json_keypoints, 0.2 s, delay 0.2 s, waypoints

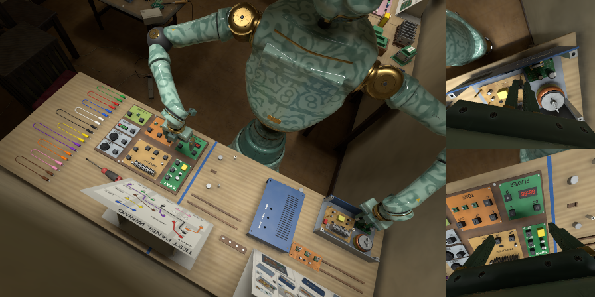R 394 -313 130, 0 1 -100, 0 100 1, 110. L 298 509 72, 0 0 -100, 55 83 0, 11. Base. Camera 767 -8 1034, -43 -13 -89, -46 88 10
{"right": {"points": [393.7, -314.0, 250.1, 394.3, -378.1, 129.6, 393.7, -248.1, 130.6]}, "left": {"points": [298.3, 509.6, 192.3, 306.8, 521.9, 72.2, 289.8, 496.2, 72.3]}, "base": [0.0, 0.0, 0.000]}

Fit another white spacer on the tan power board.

{"right": {"points": [393.8, -314.1, 250.2, 394.4, -378.2, 129.7, 393.8, -248.2, 130.7]}, "left": {"points": [298.3, 509.6, 172.5, 303.7, 517.2, 52.5, 292.7, 500.5, 52.6]}, "base": [-0.3, 0.0, 0.001]}
